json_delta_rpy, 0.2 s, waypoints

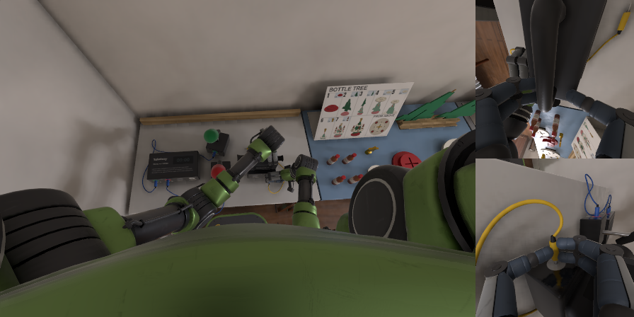R 327 -178 39, 0 78 -62, 4 62 78, 4, tips 0 -10 127, 12 10 130, -12 11 130. L 413 -193 151, -19 -19 -96, 98 -6 -19, 36, tips 0 24 125, 12 -29 130, -12 -29 131. Base. Camera 84 -4 984, 37 -3 -93, -9 -100 0

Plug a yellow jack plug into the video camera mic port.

{"right": {"position": {"x": 2.2, "y": -0.9, "z": 0.3}, "rotation": {"roll": 0.0, "pitch": 0.0, "yaw": -0.1}, "grip": 0.00, "thumb": {"thumb_x": 0.0, "thumb_y": 10.4, "thumb_z": -6.7}, "index": {"index_x": 0.0, "index_y": -9.9, "index_z": -5.8}, "middle": {"middle_x": 0.0, "middle_y": -9.0, "middle_z": -5.4}}, "left": {"position": {"x": -6.0, "y": 1.6, "z": -16.4}, "rotation": {"roll": 0.4, "pitch": 2.1, "yaw": -0.2}, "grip": 0.44, "thumb": {"thumb_x": 0.0, "thumb_y": 21.0, "thumb_z": 11.0}, "index": {"index_x": 0.0, "index_y": 0.7, "index_z": -0.1}, "middle": {"middle_x": 0.0, "middle_y": -0.2, "middle_z": 0.0}}}
